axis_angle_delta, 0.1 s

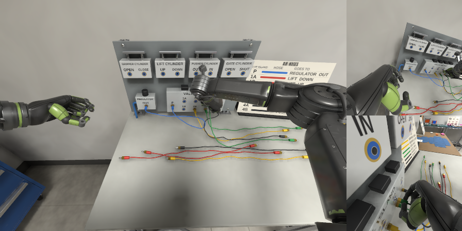R 618 -187 970, 53 11 -84, 0 -99 -14, 0, tips 17 37 106, 18 58 108, 6 45 63, -10 43 55, -22 42 51. L 408 251 1087, 14 -78 -61, -99 -17 -1, 15, tips 17 -25 106, 17 -68 108, 7 -43 74, -10 -40 66, -21 -39 60. Base. Camera 105 0 1341, 76 -1 -65, -2 -100 0

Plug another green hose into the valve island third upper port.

right position: 0.9 0.3 0.3; rotation: 0.27 -0.96 0.04 0.3; thumb: 0.5 2.2 -1.5; index: 0.5 -2.1 -1.6; middle: 0.0 0.0 0.0; ring: 0.0 0.0 0.0; little: 0.0 0.0 0.0
left position: 0.0 0.0 0.0; thumb: 0.0 0.0 0.0; index: 0.0 -0.1 0.0; middle: 0.0 0.0 -0.1; ring: 0.0 0.0 0.0; little: 0.0 0.0 0.0
base: 0.0 0.0 0.0
